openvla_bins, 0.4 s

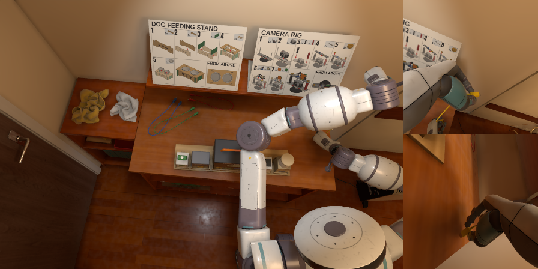R 689 21 1470, 47 -11 88, -67 -69 27, 0, tips 15 43 151, 34 69 155, 9 56 79. L 729 -192 1023, 75 18 63, 27 79 -55, 0, tips 22 -44 153, 24 -72 155, 9 -56 79. Base. Camera 2181, 1 -38 -93

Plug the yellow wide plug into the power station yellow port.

128 131 136 128 129 128 0 128 128 128 128 128 128 128 128 128 132 131 125 127 127 127 1 128 128 128 128 128 128 128 128 128 128 128 128
